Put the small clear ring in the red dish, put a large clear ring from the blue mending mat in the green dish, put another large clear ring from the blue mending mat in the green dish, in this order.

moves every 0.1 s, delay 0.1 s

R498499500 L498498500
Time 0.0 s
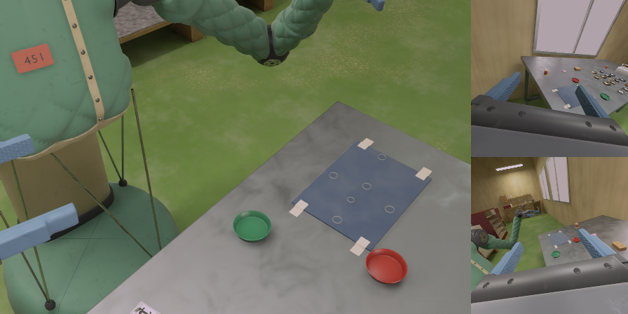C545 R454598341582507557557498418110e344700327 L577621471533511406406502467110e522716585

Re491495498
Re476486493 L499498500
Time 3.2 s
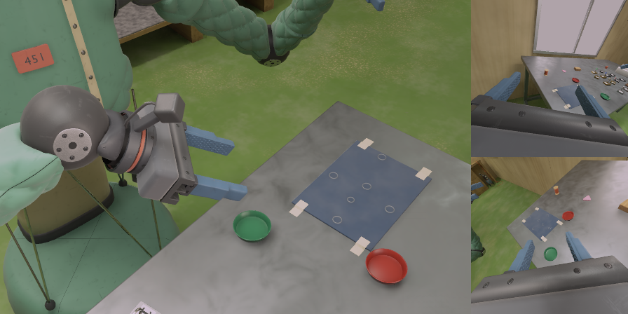C545 R502625369579557523520511403057e349639305 L577621471533511406406502467110e522716585

R533518520497510514493e563481504
R533518521497510514500
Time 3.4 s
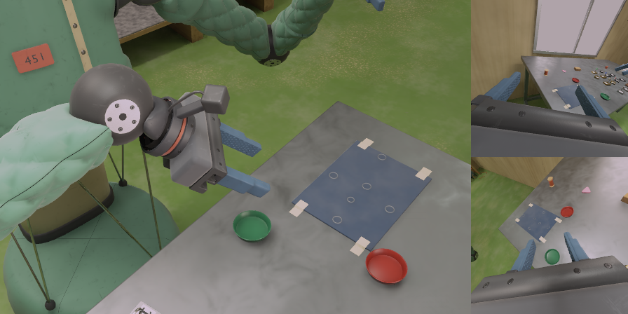C545 R511630374572568514510511401050e369633305 L577621471533511406406502467110e522716585

R533519521497510514493
R534521522497510514500
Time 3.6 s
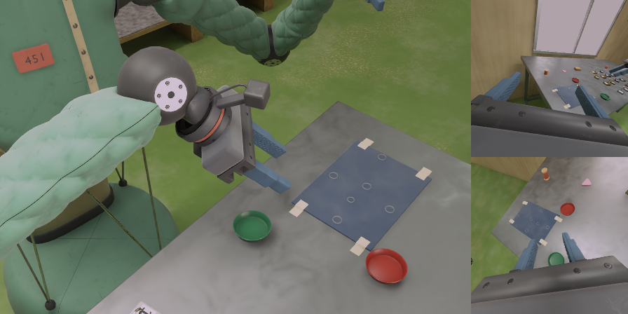C545 R519635379565576508501509400043e384629307 L577621471533511406406502467110e522716585

R534522522497510514494
R533525521497509513500
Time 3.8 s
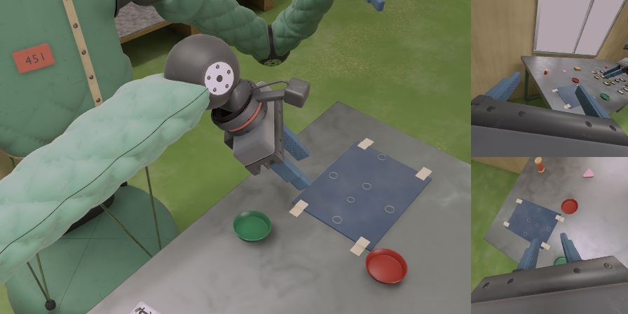C545 R527640383557582502492507401037e398626311 L577621471533511406406502467110e522716585

R532527520497508512493
R531530520498508511500e553498524
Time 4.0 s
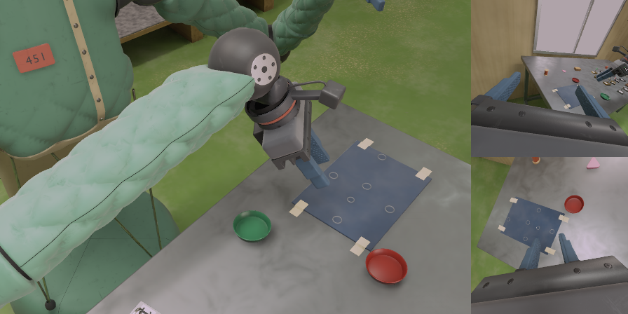C545 R535647388548587497486504401030e410625316 L577621471533511406406502467110e522716585

R528530518498507509500e547500524
R524530516498505506500
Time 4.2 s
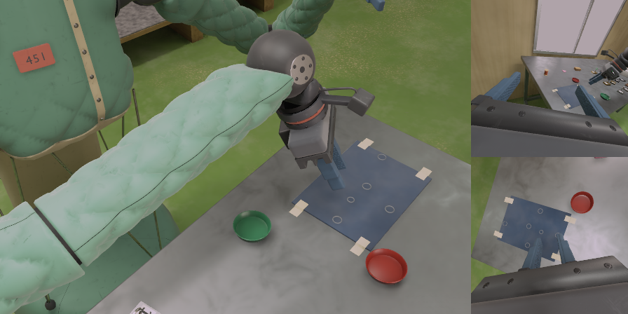C545 R542654392541591493480502402030e420624320 L577621471533511406406502467110e522716585

R518527512499503504500
R511521508
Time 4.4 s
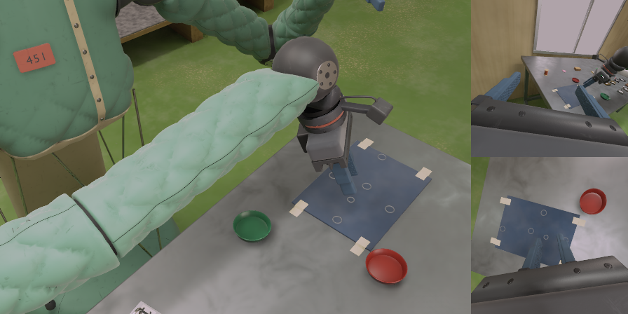C545 R546660394538592491478500403030e425626324 L577621471533511406406502467110e522716585

R506513504
R502507503
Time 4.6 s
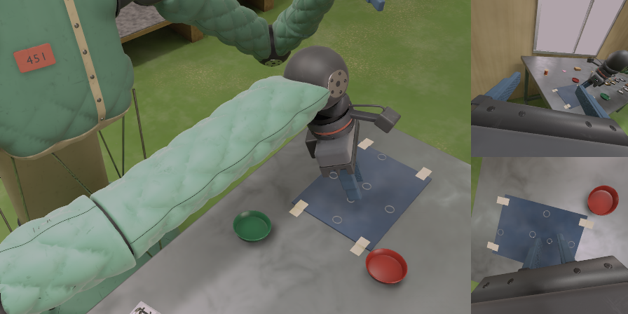C545 R548664395537592491478500403030e427628325 L577621471533511406406502467110e522716585

R500503501
hold
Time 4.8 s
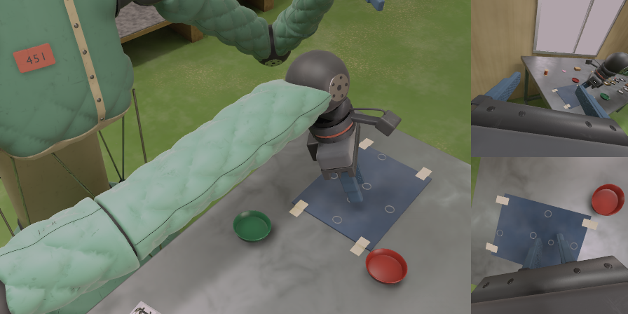C545 R548665396538592491478500403030e427628325 L577620471533511406406502467110e522716585

hold
R499498500
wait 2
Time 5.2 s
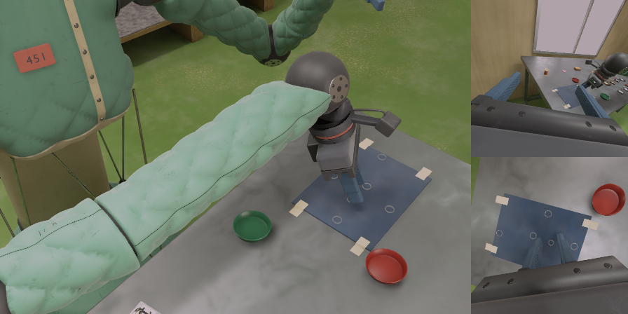C545 R548665396538592491478500403030e427628325 L577621471533511406406502467110e522716585

hold
R498497500
R497497500
hold
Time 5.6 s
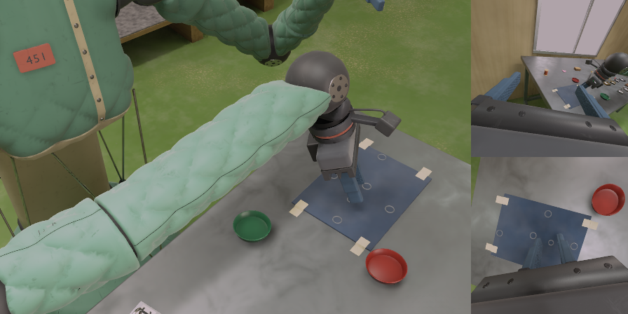C545 R548664396538592491478500403030e427628325 L577621471533511406406502467110e522716585

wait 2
R499499500500500500490
R499501500
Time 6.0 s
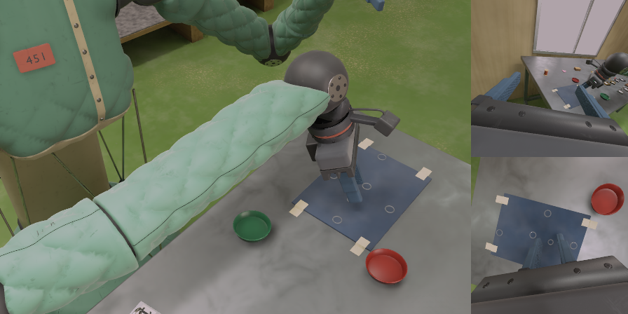C545 R548664396538592491478500403030e427628325 L577621471533511406406502467110e522716585

R499503500
R499503501
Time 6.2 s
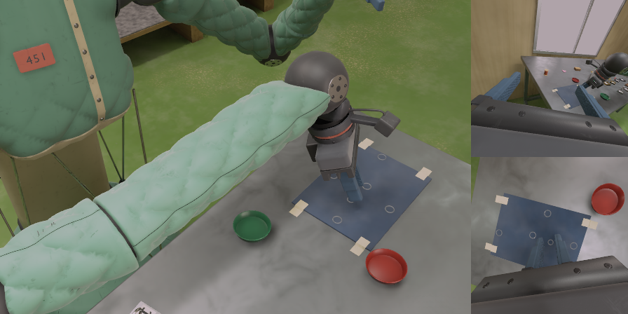C545 R548665396538592491478500403020e427629325 L577621471533511406406502467110e522716585

R499503501
R499504500
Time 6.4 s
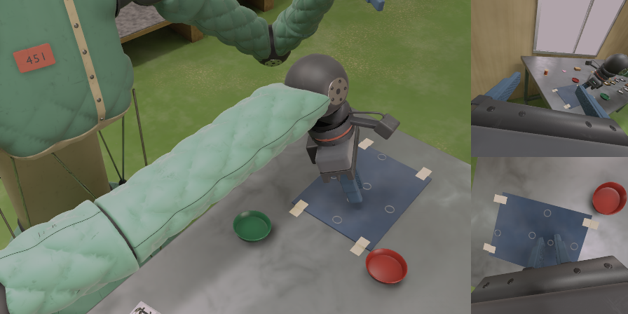C545 R548666396538592491478500403020e427629325 L577621471533511406406502467110e522716585

R498504500
R498504500
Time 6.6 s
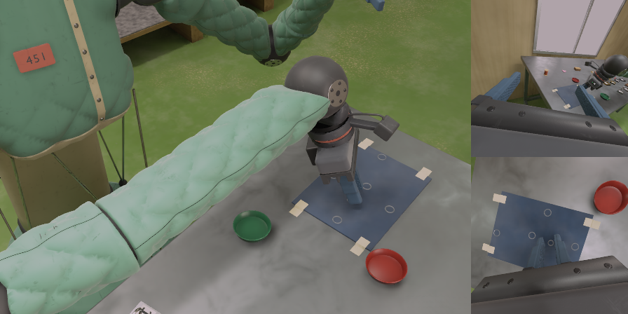C545 R548667396538592491478500403020e427630325 L577621471533511406406502467110e522716585

R499503500
R499503500
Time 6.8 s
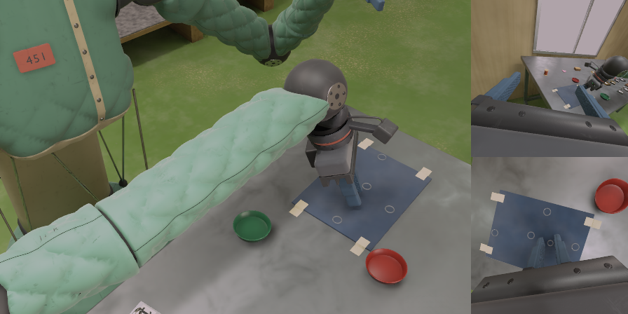C545 R548669396538592491478500403020e427631325 L577621471533511406406502467110e522716585

R499504500
R499504500
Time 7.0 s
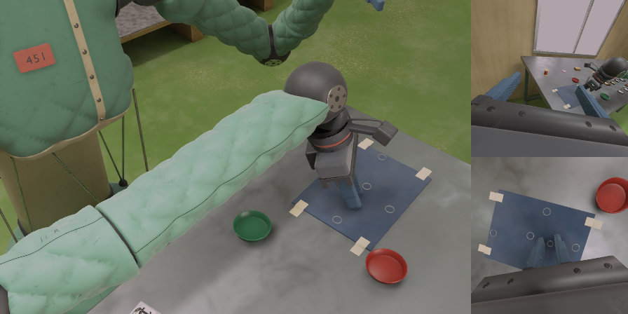C545 R548669396538592491478500403020e427631325 L577620471533511406406502467110e522716585

R499498500
hold
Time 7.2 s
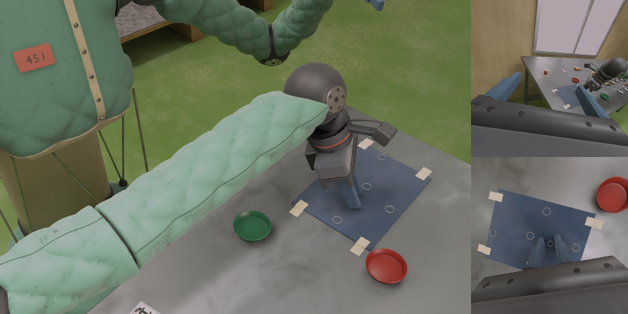C545 R548669396538592491478500403020e427631325 L577620471533511406406502467110e522716585

hold
hold
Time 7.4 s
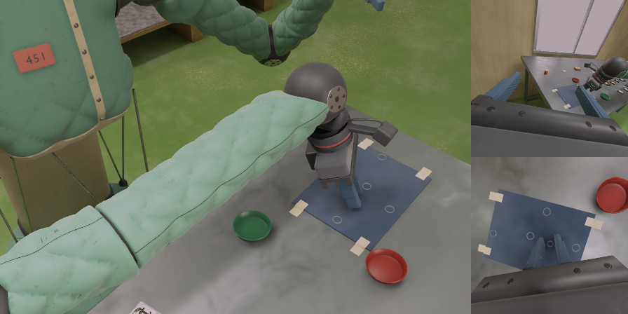C545 R548669396538592491478500403020e427631325 L577621471533511406406502467110e522716585

hold
hold
hold
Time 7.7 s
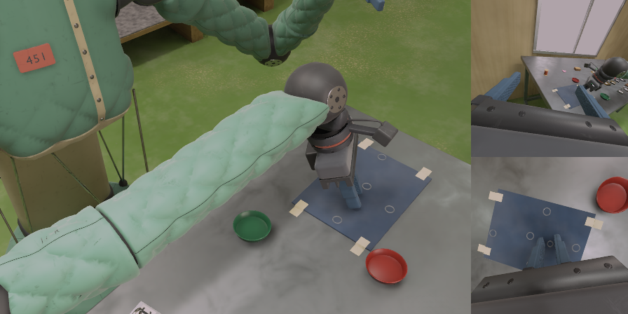C545 R548669396538592491478500403020e427631325 L577620471533511406406502467110e522716585

R500498501
R500499501
R499500500
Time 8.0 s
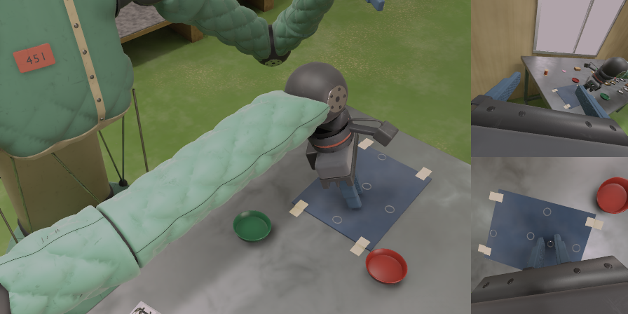C545 R548669396538592491478500403020e427631325 L577621471533511406406502467110e522716585

R498500500500500500497
R498500500500500500496
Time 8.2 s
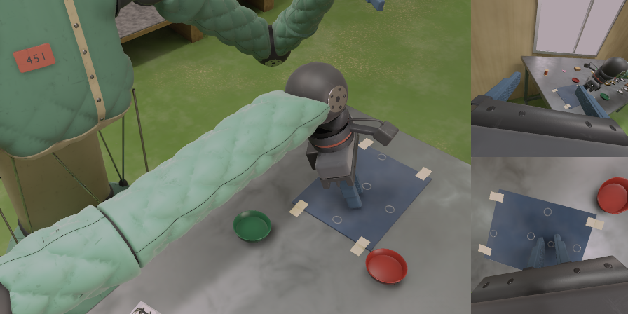C545 R548669396538592491478500403020e427631325 L577620471533511406406502467110e522716585

hold
R499500500500500500497
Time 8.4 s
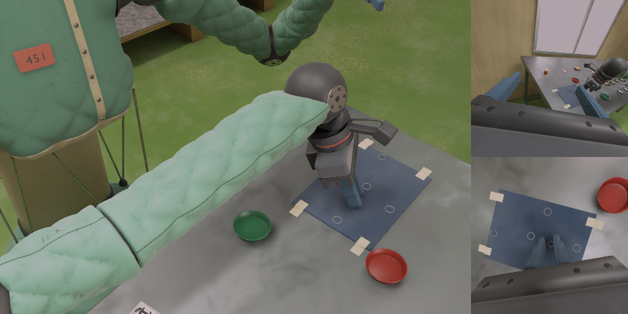C545 R548669396538592491478500403016e427631325 L577621471533511406406502467110e522716585

hold
R499500499500500500497
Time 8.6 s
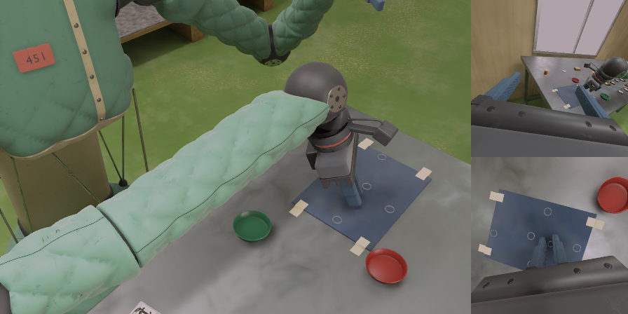C545 R548669396538592491478500403013e427631325 L577620471533511406406502467110e522716585

hold
R499500500500500500497
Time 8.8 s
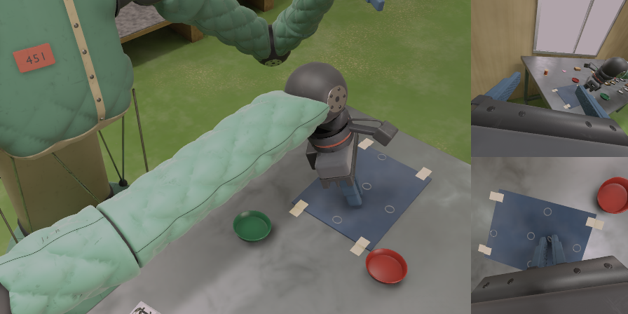C545 R548669396538592491478500403010e427631325 L577621471533511406406502467110e522716585

R499500500
R499500500500500500497
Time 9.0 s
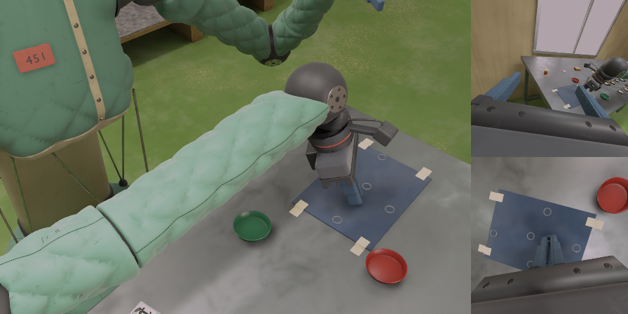C545 R548669396538592491478500403006e427631325 L577621471533511406406502467110e522716585

hold
hold
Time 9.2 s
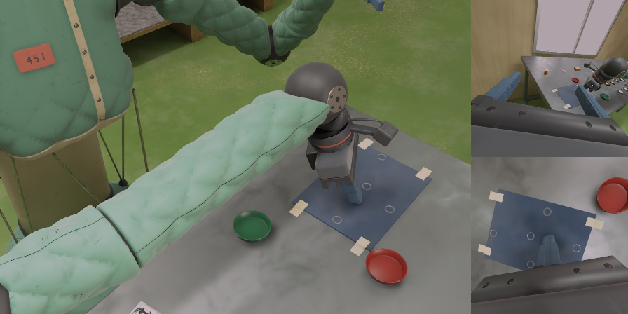C545 R548669396538592491478500403000e427631325 L577621471533511406406502467110e522716585

hold
R499497500
R499493500
R499486499
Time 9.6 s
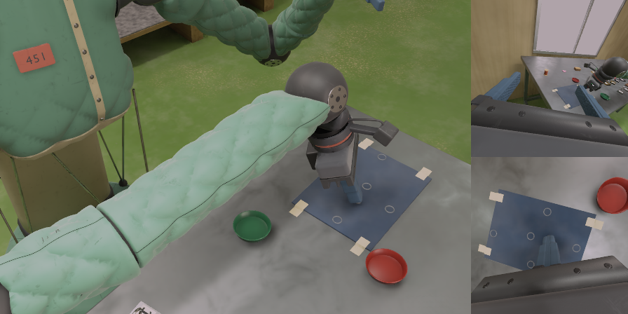C545 R548668396538592491478500403000e427631325 L577621471533511406406502467110e522716585

R499482497
R499484496
